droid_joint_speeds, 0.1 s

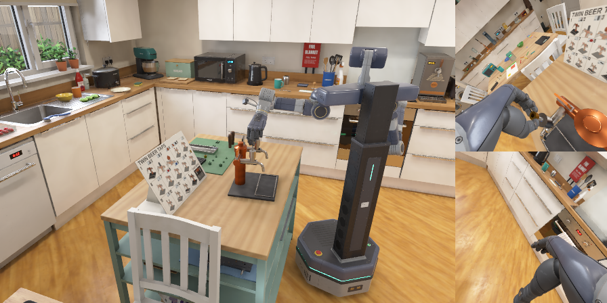R joints 95 24 -44 122 46 -105 -24, 330 -404 112, 0 0 -100, 100 0 0, 96, tips 15 -12 123, 21 106 124, 4 106 125, -13 107 122, -28 104 102. L joints 68 96 68 87 -84 -76 -15, -134 661 293, 0 2 -100, 77 -63 -2, 10, tips 14 -32 125, 23 -57 126, 6 -56 125, -10 -43 56, -22 -42 51. Torso joints 545. Base. Camera -1458 1060 877, 89 -18 -42, -21 -98 0

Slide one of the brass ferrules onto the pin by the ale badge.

[0.00, 0.00, 0.00, 0.00, 0.00, 0.00, 0.00, 0.00, 0.000, 0.000, 0.000, 0.000, 0.000, 0.000, 0.000, 0.000, 0.000, 0.000, 0.000, 0.000, 0.000, 0.000, 0.000, 0.00, -0.02, 0.01, 0.00, 0.01, 0.01, 0.01, 1.00, 0.000, 0.000, 0.000, 0.000, 0.000, 0.000, 0.000, 0.000, 0.000, 0.000, 0.000, 0.000, 0.000, 0.000, 0.000, 0.000, 0.000, 0.000, 0.00]
